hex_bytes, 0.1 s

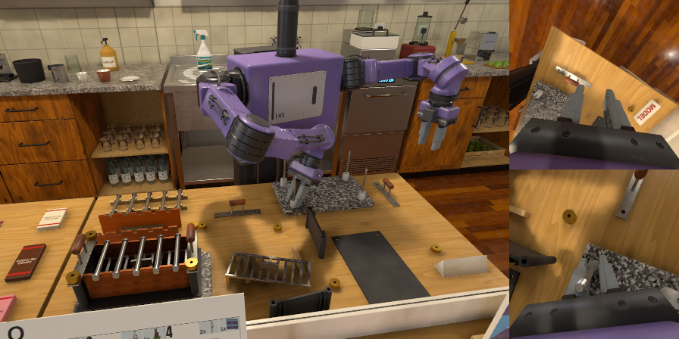R 123 598 851, -34 89 -29, -65 0 76, 20. L 532 424 913, 1 100 0, 48 0 -88, 35. Base. Camera 636, 0 49 87, 100 0 0

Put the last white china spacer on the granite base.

7FF800804800800800FFE7D88208127FF80080E9FC800800800
